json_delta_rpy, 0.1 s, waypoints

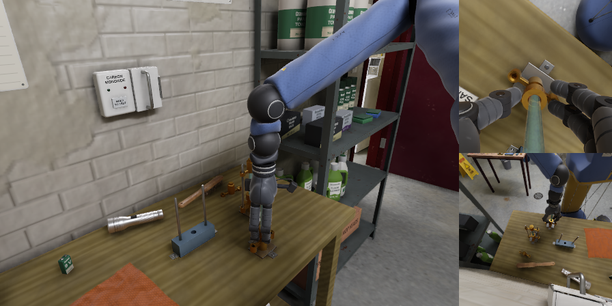R 489 -493 912, -1 0 -100, -25 97 0, 37, tips 0 -30 177, 15 29 179, -15 29 179. Base. Camera 250 100 1415, 46 -80 -39, -87 -48 -3

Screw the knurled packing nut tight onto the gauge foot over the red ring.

{"arm": {"position": {"x": 0.4, "y": -0.5, "z": 0.9}, "rotation": {"roll": 0.3, "pitch": -0.2, "yaw": 35.0}, "grip": 0.23, "thumb": {"thumb_x": 0.0, "thumb_y": 2.6, "thumb_z": 0.0}, "index": {"index_x": 0.0, "index_y": -3.1, "index_z": 0.0}, "middle": {"middle_x": 0.0, "middle_y": -3.1, "middle_z": 0.0}}, "base": {"forward": -0.1, "left": 0.5, "turn_left": 0.0}}
